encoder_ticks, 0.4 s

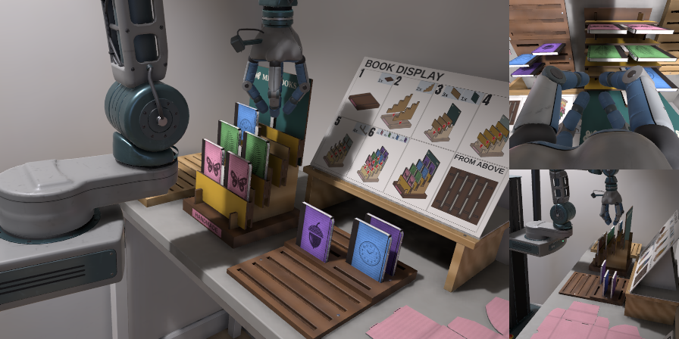R joints -4 0 -15 115 -2 74 -47, 506 40 293, 10 2 -99, 60 80 7, 28, tips 0 -24 157, 24 0 157, 0 24 157, -24 0 157. Torso joints 592. Base. Camera 2 -690 492, 50 79 -36, 86 -51 8
1997,2047,1876,3354,2026,2895,1516,28,0,-24,157,24,0,157,0,24,157,-24,0,157,592,0,0,2048

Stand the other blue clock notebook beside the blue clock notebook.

2123,2074,1941,3380,1997,2799,1383,29,0,-23,157,23,0,157,0,24,157,-24,0,157,592,0,0,2048
